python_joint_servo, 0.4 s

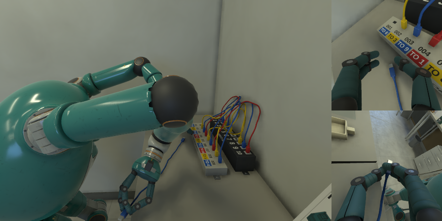R joints 136 69 -126 132 118 -94 -91, 244 -315 51, -60 -52 -61, -80 40 44, 0, tips 0 -9 144, 12 -2 142, -12 14 148. L joints 142 24 -120 89 -98 88 27, 588 84 63, 49 61 -63, 54 -78 -33, 33, tips 0 25 146, 12 -25 147, -12 -25 146. Torso joints 354. Base. Camera 226 -723 479, 29 90 -33, 95 -31 -1
right.servo_j([2.367, 1.210, -2.205, 2.308, 2.060, -1.633, -1.583])
right.gripper.move(0.000)
right.move_thumb(0.000, -0.009, 0.144)
right.move_index(0.012, -0.002, 0.142)
right.move_middle(-0.012, 0.014, 0.148)
left.servo_j([2.473, 0.412, -2.096, 1.550, -1.703, 1.542, 0.472])
left.gripper.move(0.033)
left.move_thumb(0.000, 0.025, 0.146)
left.move_index(0.012, -0.025, 0.147)
left.move_middle(-0.012, -0.025, 0.146)
torso.move(0.354)
base.move(0.000, 0.000, 0.000)

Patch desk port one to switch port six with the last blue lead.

right.servo_j([2.367, 1.221, -2.214, 2.317, 2.053, -1.636, -1.584])
right.move_thumb(0.000, 0.002, 0.139)
right.move_index(0.012, -0.003, 0.142)
right.move_middle(-0.012, -0.005, 0.140)
left.servo_j([2.487, 0.344, -2.055, 1.555, -1.676, 1.580, 0.509])
left.move_thumb(0.000, 0.026, 0.146)
